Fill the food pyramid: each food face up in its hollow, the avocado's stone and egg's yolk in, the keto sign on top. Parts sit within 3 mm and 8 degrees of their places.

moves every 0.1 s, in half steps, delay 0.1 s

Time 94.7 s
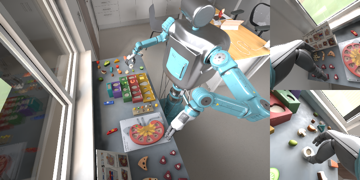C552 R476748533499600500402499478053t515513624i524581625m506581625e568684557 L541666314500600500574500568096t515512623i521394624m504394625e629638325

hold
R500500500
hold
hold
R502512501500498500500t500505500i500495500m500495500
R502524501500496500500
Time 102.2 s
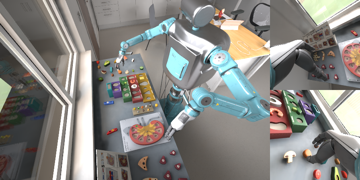C552 R448737516500600500428500430050t515514624i524579626m506579625e529674558 L541666314500600500574500568096t515512623i521394624m504394625e629638325

R450530583500538500500
R457540571502532501500
R474542546502522501500
R488536521502510501500
R495522506
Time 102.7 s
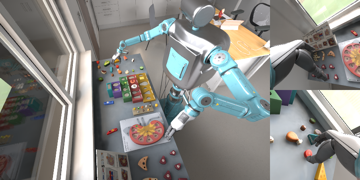C552 R437746534500600500412500453050t515514624i524579626m506579625e525677553 L541666314500600500574500568096t515512623i521394624m504394625e629638325

hold
hold
hold
hold
R500506500t500505500i500494500m500495500
R500512500
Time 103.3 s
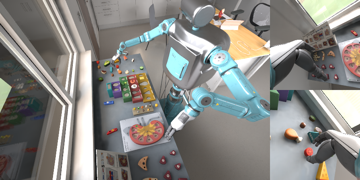C552 R437748535500600500411500454050t515514624i524579626m506579625e525678552 L541666314500600500574500568096t515512623i521394624m504394625e629638325

R501514498t500505500i499494500m500495500
R500514500t500504500i499493500m500495500
R500514500t500504500i500494500m500495500
R500512500t500504500i500494500m500495500
R500512500t500504500i500493500m500495500
